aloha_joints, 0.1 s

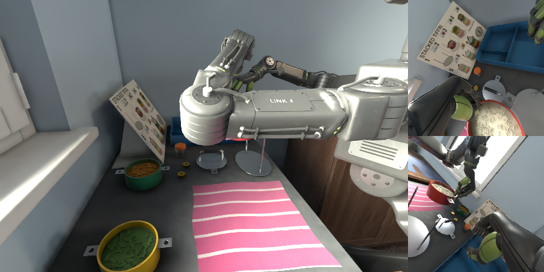R joints 77 27 -63 84 110 -56 -37, 518 39 203, 4 42 -91, 9 90 42, 34, tips 15 22 125, 21 72 125, 4 72 125, -12 72 122, -28 74 109. L joints 89 57 -64 121 78 -109 77, 413 244 205, -23 -7 -97, -91 -33 24, 0, tips 16 -41 123, 21 -53 125, 2 -52 125, -12 -48 122, -28 -50 109. Torso joints 286. Base. Camera -31 707 420, 69 -59 -41, -65 -76 -1
[1.547, 0.999, -1.111, 2.109, 1.370, -1.897, 1.339, 0.00, 0.016, -0.041, 0.123, 0.021, -0.053, 0.125, 0.002, -0.052, 0.125, -0.012, -0.048, 0.122, -0.028, -0.050, 0.109, 1.346, 0.468, -1.106, 1.464, 1.917, -0.985, -0.648, 0.36, 0.015, 0.022, 0.125, 0.021, 0.072, 0.125, 0.004, 0.072, 0.125, -0.012, 0.072, 0.122, -0.028, 0.074, 0.109, 0.286, 0.000, 0.000, 0.000]

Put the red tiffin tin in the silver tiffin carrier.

[1.680, 0.900, -1.241, 2.095, 1.425, -1.941, 1.603, 0.00, 0.020, -0.077, 0.102, 0.019, -0.032, 0.114, 0.005, -0.040, 0.119, -0.012, -0.048, 0.122, -0.028, -0.051, 0.109, 1.352, 0.469, -1.108, 1.465, 1.920, -0.985, -0.645, 0.36, 0.015, 0.023, 0.124, 0.021, 0.071, 0.125, 0.004, 0.071, 0.125, -0.012, 0.072, 0.122, -0.028, 0.074, 0.109, 0.283, 0.000, 0.000, 0.000]
